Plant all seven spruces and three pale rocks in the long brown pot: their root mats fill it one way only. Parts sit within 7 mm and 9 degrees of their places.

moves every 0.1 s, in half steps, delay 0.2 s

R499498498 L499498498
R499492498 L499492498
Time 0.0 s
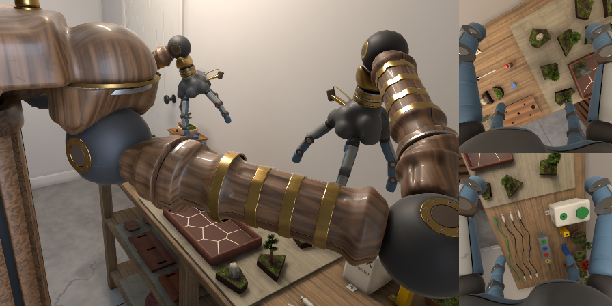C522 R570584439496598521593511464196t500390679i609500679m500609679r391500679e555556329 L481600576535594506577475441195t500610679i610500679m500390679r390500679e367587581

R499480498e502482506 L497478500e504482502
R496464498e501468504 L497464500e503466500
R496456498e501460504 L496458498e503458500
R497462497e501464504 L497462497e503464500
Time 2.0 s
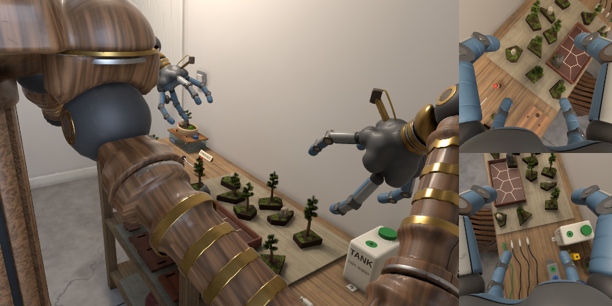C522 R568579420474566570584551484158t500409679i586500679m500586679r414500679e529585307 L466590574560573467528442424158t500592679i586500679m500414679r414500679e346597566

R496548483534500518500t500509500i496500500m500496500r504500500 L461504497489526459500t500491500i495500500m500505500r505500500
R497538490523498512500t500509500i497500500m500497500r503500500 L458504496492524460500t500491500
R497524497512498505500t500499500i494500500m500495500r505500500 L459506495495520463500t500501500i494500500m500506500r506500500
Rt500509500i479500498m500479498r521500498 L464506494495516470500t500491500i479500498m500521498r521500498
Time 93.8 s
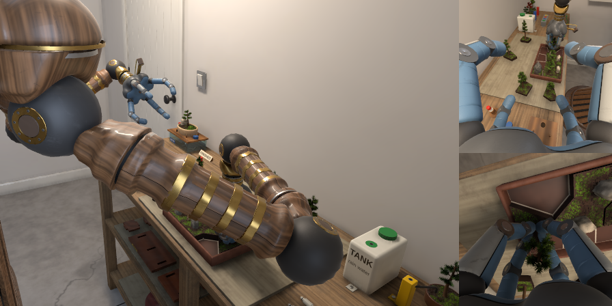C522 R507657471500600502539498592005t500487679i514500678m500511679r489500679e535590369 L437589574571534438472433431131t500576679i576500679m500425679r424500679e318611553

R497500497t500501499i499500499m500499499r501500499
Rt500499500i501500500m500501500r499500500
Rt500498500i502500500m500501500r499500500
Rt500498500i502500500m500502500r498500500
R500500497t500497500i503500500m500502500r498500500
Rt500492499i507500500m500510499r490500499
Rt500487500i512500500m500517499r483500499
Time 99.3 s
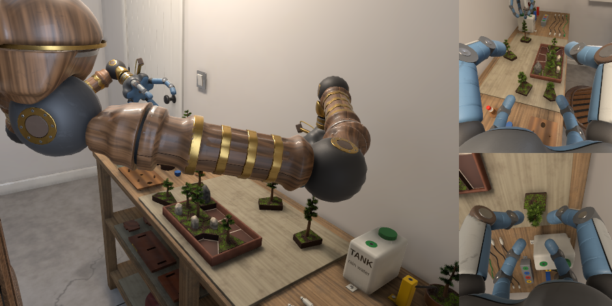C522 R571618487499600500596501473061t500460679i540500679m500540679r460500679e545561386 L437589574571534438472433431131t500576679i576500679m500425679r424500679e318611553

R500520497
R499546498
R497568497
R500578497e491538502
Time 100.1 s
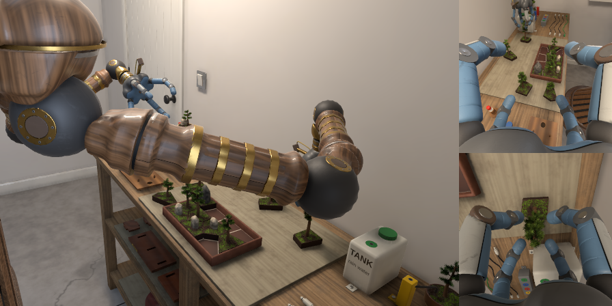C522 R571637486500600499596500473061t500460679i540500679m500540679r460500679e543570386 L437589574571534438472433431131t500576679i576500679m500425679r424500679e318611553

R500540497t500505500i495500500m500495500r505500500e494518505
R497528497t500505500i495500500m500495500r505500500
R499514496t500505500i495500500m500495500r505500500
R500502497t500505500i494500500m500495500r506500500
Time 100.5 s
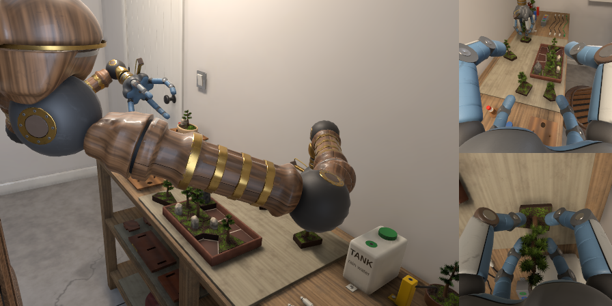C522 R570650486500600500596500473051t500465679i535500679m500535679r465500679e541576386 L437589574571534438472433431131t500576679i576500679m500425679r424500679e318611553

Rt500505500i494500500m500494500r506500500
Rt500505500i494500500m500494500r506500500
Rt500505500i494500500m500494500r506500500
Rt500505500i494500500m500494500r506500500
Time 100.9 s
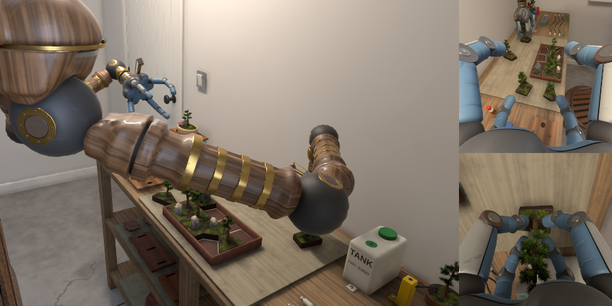C522 R570652486500600500596500473039t500471679i529500679m500530679r471500679e540577386 L437589574571534438472433431131t500576679i576500679m500425679r424500679e318611553

Rt500505500i494500500m500494500r506500500
Rt500505500i494500500m500494500r506500500
Rt500505499i494500499m500494499r506500499
Rt500505499i494500499m500494499r506500499
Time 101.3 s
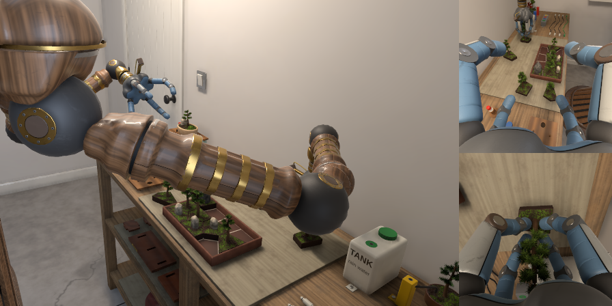C522 R570652486500600500596500473026t500478679i522500679m500523679r478500679e540577386 L437589574571534438472433431131t500576679i576500679m500425679r424500679e318611553

Rt500505500i494500500m500494500r506500500
Ri495500500m500495500r505500500
Rt500504501i495500500m500495500r505500500
Rt500505500i498500499m500494499
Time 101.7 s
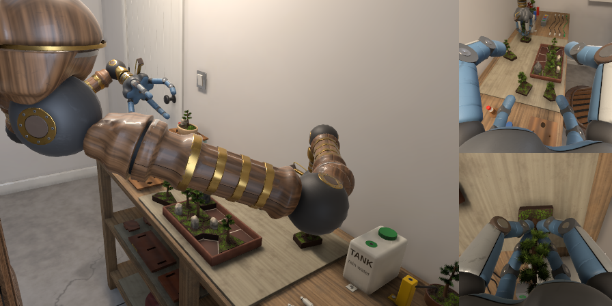C522 R570652486500600500596500473013t500484678i515500679m500516679r484500679e540577386 L437589574571534438472433431131t500576679i576500679m500425679r424500679e318611553

Rt500502500i497500499m500498500r502500499
Rt500503497i492500496m500494496r507500496
Rt500506495i488499493m500490493r511500493
Rt500508495i485500492m500487492r514500492
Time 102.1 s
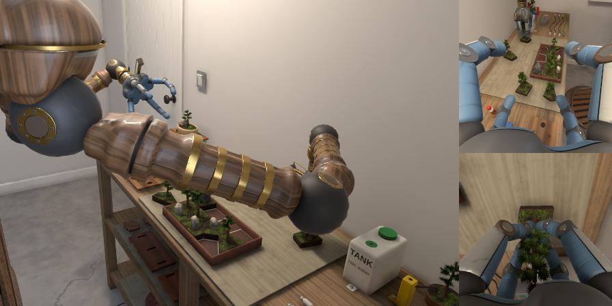C522 R570652486500600500596500473007t500487680i514500680m500513680r487500680e541577386 L437589574571534438472433431131t500576679i576500679m500425679r424500679e318611553

Ri487500493m500489494
Rr513501493
hold
hold
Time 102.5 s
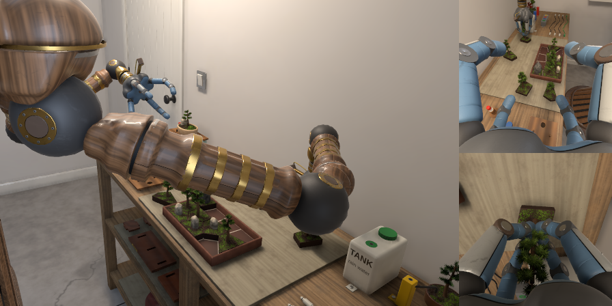C522 R570652486500600500596500473005t500487678i512500679m500512678r488499679e540577386 L437589574571534438472433431131t500576679i576500679m500425679r424500679e318611553

R500496497
R500492497
R499486498
R499480498
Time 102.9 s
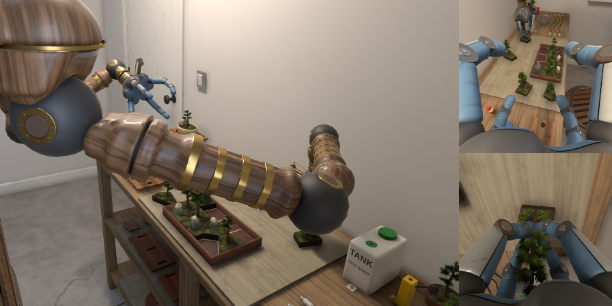C522 R571652486500600500596500473005t500488678i512501679m499512679r488499679e541577386 L437589574571534438472433431131t500576679i576500679m500425679r424500679e318611553

R500470497
R499460496
R497462497
R499470498
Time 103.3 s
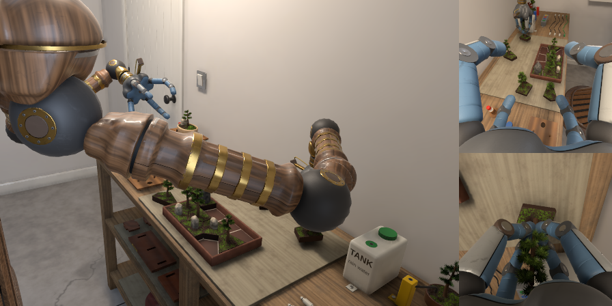C522 R571647486500600500596500473005t500488678i512501679m499512679r488499679e541576386 L437589574571534438472433431131t500576679i576500679m500425679r424500679e318611553

R500484497i488498493m501489493r513502492
R499494496
hold
hold
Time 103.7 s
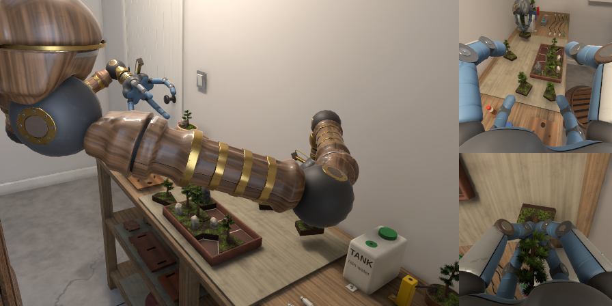C522 R570642486500600500596500473005t500488678i512501679m499512678r488499679e542573386 L437589574571534438472433431131t500576679i576500679m500425679r424500679e318611553

R492486499500492500500
R480472501500482500500e504482502
R460470505500468500500e505480503
R441474508500456500500e504486505
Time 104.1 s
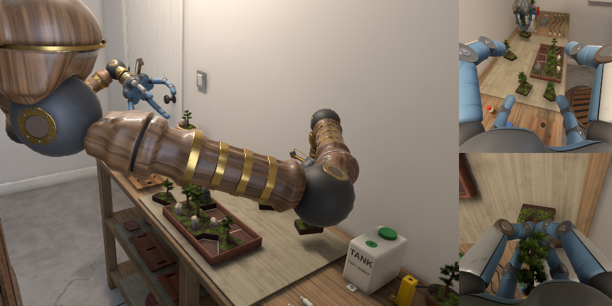C522 R569640487500600500597500477005t500488678i512500679m499512678r488499679e542573385 L437589574571534438472433431131t500576679i576500679m500425679r424500679e318611553

R432480510500448500500e502490506
R432486510500444500500m502490494r513502493e501492507
R435492510500442500500e500494513
R437496509500442500500e500496516
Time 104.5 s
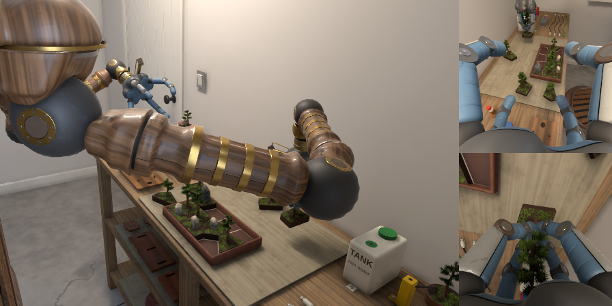C522 R556635489501600500599499513005t500488678i512500679m499512678r488499679e543569385 L437589574571534438472433431131t500576679i576500679m500425679r424500679e318611553

R437496509500442500500e502490514
R438496510500442500500
R440498509497442500500
R441500508497444500500
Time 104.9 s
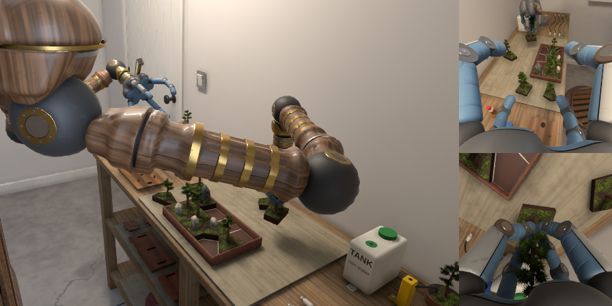C522 R542634492502600501583498555005t500488678i512500679m499512678r488500679e543567387 L437589574571534438472433431131t500576679i576500679m500425679r424500679e318611553

R441498508500444500500e500492521
R438500508500442500500e499490524
R437502509499442498500e499490527
R435504510499444498500
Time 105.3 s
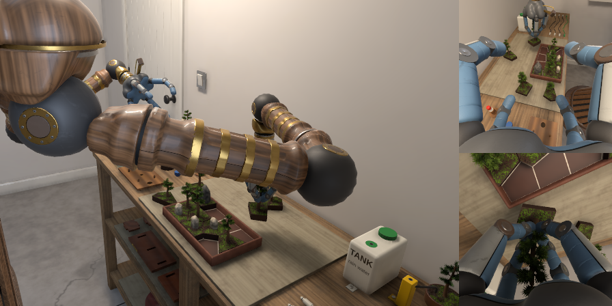C522 R529634495503600500551498586005t500488678i512500679m499512678r488500679e543566391 L437589574571534438472433431131t500576679i576500679m500425679r424500679e318611553

R434510511497444500500
R435514510498448501500
R446518507498458501500
R460520502500470500500e494502526
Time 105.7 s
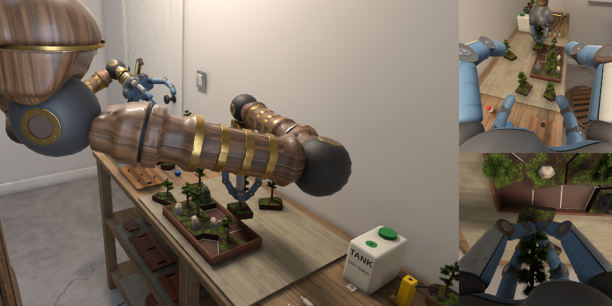C522 R514637498504600500509499600005t500488678i512500679m499512678r488500679e543564397 L437589574571534438472433431131t500576679i576500679m500425679r424500679e318611553

R474520501500480500500
R487518500500486500500i489498494m501490495r513503493
R496512498
hold
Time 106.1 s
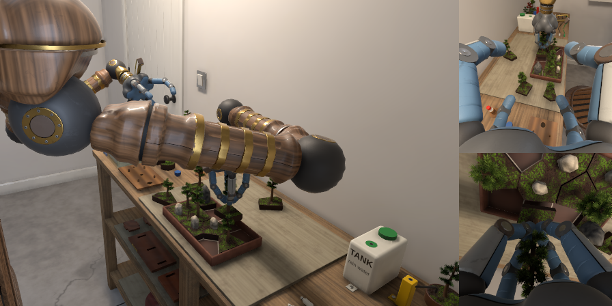C522 R506641499504600500487500599005t500488678i512500679m499512678r488500679e542565402 L437589574571534438472433431131t500576679i576500679m500425679r424500679e318611553

R500498497501500502500
hold
hold
R497498497
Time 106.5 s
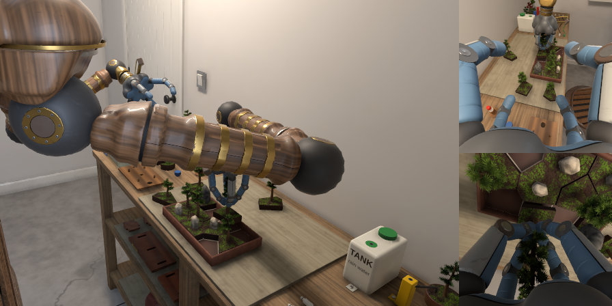C522 R506642499503600501485500599005t500488678i512500679m499512679r488500679e542566402 L437589574571534438472433431131t500576679i576500679m500425679r424500679e318611553

R496500498502502499500
R494504500503502497500
R496506498
R497506497
R499508498
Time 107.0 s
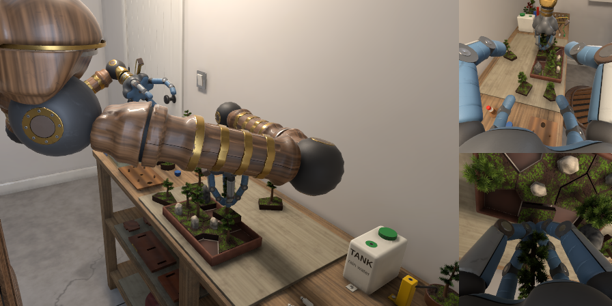C522 R506643500504600502486499599005t500488678i512500679m499512679r488500679e541567402 L437589574571534438472433431131t500576679i576500679m500425679r424500679e318611553

R500508497
R499508496
R499508496
R500508497
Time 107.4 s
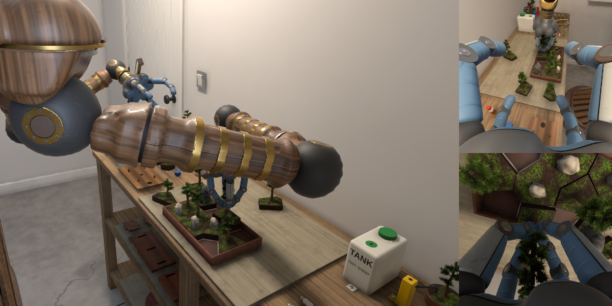C522 R505645500505600502486499599005t500488678i512500679m499512679r488500679e541568402 L437589574571534438472433431131t500576679i576500679m500425679r424500679e318611553

R500508497t499507496r514503492
R500508497
R500506497
R502504493
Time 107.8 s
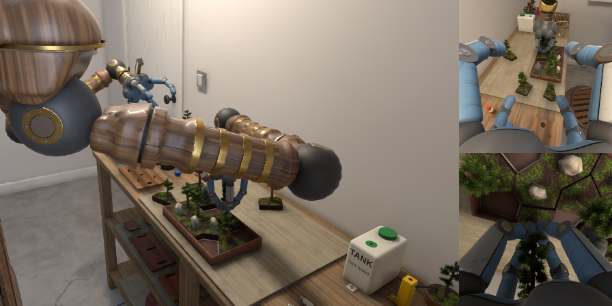C522 R505647500504600502486499599005t500488678i512500679m499512679r488500679e541569402 L437589574571534438472433431131t500576679i576500679m500425679r424500679e318611553

R504502492
R502504493
R500504494
R500502497
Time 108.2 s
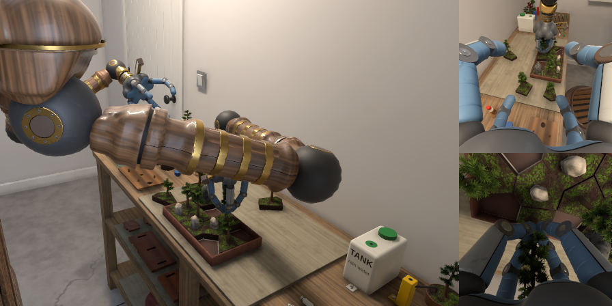C522 R506649499505600502486499599005t500488678i512500679m499512679r488500679e541570401 L437589574571534438472433431131t500576679i576500679m500425679r424500679e318611553

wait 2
Rt499505497i491498495m501492495r510502494
Rt500502499i497499498m500497498r504501498
Rt500499500i501500500m500501500r499500500
Rt500499500i501500500m500501500r499500500
Rt500498500i502500500m500502500r498500500
Rt500498500i502500500m500502500r498500500
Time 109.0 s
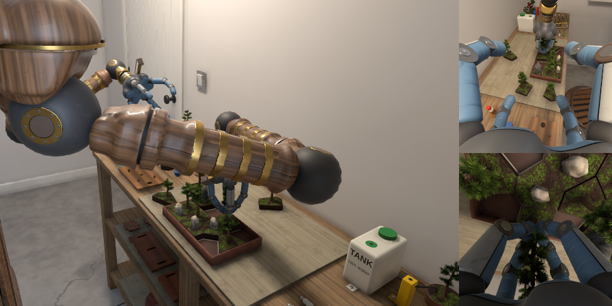C522 R506650499505600502486499599008t500486679i513500679m500513679r487500679e541571400 L437589574571534438472433431131t500576679i576500679m500425679r424500679e318611553

Rt500494500i507500500m500506500r493500500
Rt500489500i512500500m500511500r488500500
Rt500484500i516500500m500516500r484500500
Rt500487500i514500500m500515500r486500500
hold
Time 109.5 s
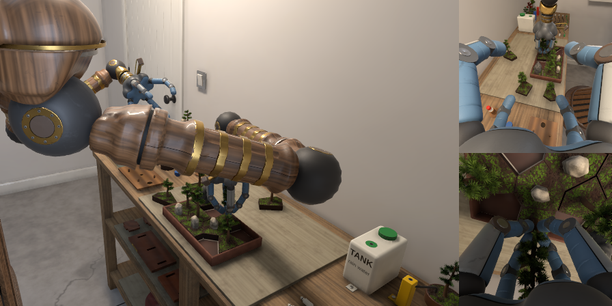C522 R506650499505600502486499599018t500480678i519500679m500518678r481500679e541571401 L437589574571534438472433431131t500576679i576500679m500425679r424500679e318611553

hold
hold
hold
hold
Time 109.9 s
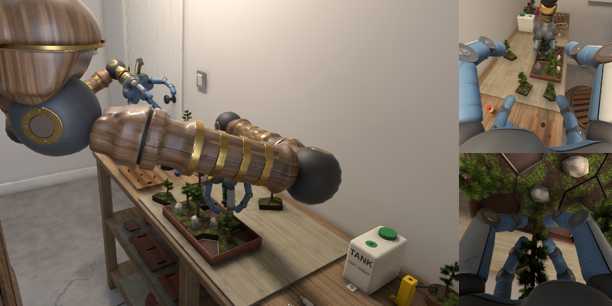C522 R506650499505600502486499599046t500468678i532500679m500533678r468500679e541571401 L437589574571534438472433431131t500576679i576500679m500425679r424500679e318611553

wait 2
R499496496
R500496494
hold
R500498497
R500496497
R500492497
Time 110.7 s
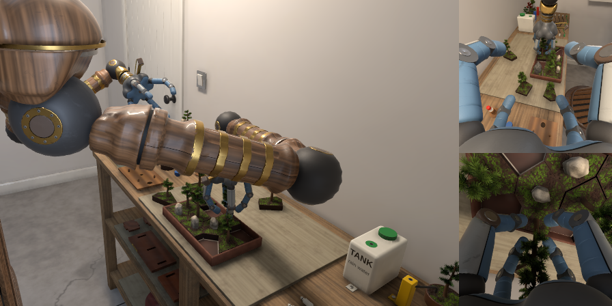C522 R506649498505600502486499599046t500468678i533500679m500533678r467500679e541571400 L437589574571534438472433431131t500576679i576500679m500425679r424500679e318611553

hold
hold
hold
R502492496t500494500i506500500m500506500r494500500
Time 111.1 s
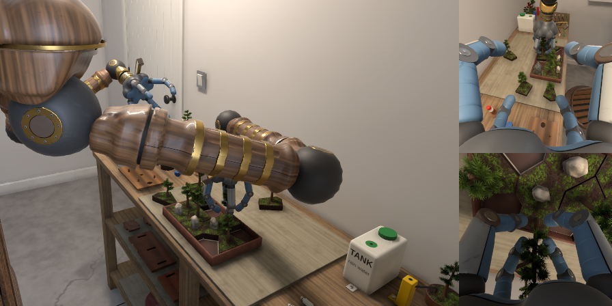C522 R506649498504600502486499599046t500468678i533500679m500533678r467500679e541570400 L437589574571534438472433431131t500576679i576500679m500425679r424500679e318611553

R502484493t500488500i511500500m500511500r489500500
R500480494e504486499
R499480496r493500500e504484502
R499480498
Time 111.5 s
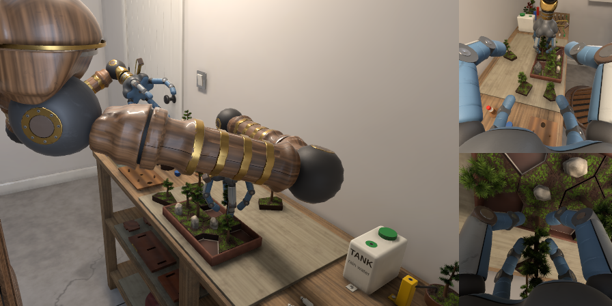C522 R507646498505600502486499599060t500460679i539500679m500539678r461500679e541570399 L437589574571534438472433431131t500576679i576500679m500425679r424500679e318611553

R499478498
R500460497
R500440497502502499500
R499436496500506500500
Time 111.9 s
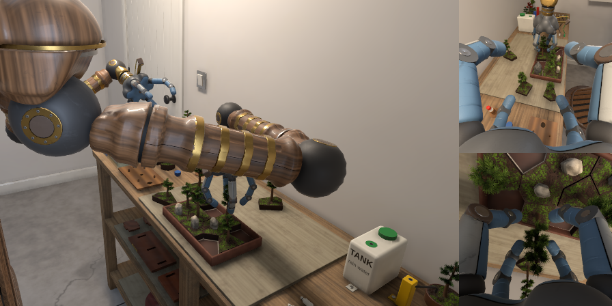C522 R507642498505600502486499599069t500456679i544500679m500544678r456500679e542567400 L437589574571534438472433431131t500576679i576500679m500425679r424500679e318611553

R502438499501512502500t500498500i502500500m500502500r498500500e504468507
R512432511501520502500e503462516
R526426525500528503500r498500500e501464523
R546446545500534503500e495474538
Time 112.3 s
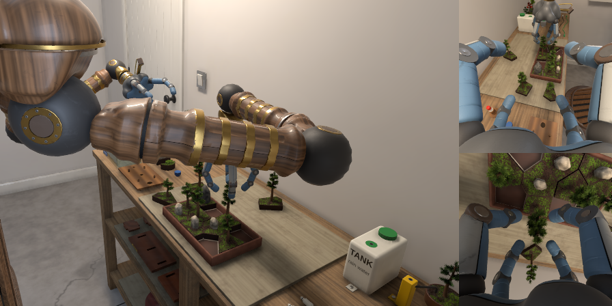C522 R507627498505600503493498600070t500455679i544500679m500545679r456500679e543560400 L437589574571534438472433431131t500576679i576500679m500425679r424500679e318611553

R563472562500536503500e490488547
R571490571500540503500e487494553
R573496571501542502500e484494558
R572500570503542500500e480498564
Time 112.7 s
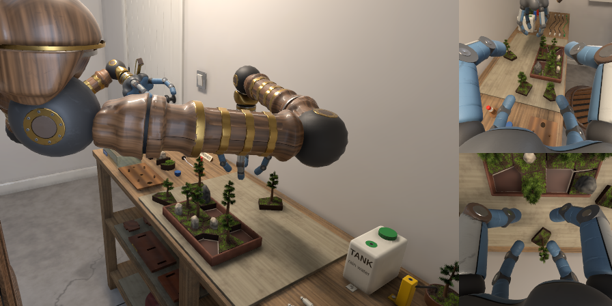C522 R518617510502600501520499598073t500454679i545500679m500546679r454500679e543554407 L437589574571534439472433431131t500576679i576500679m500425679r424500679e318611553

R572500570503540500500e478498563
R572500570502538499500e473494570
R570504567502536499500e470490573
R558514556502528499500
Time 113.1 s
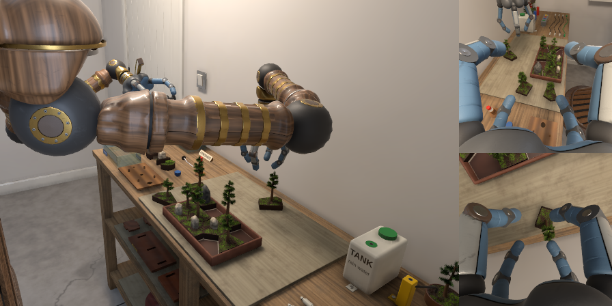C522 R535617527500600500550500587073t500454679i545500679m499546679r454500679e539553420 L437589574571534439472433431131t500576679i576500679m500425679r424500679e318611553

R546524542502520499500
R528532524502514499500
R513532510502510496500
R506520500502506496500
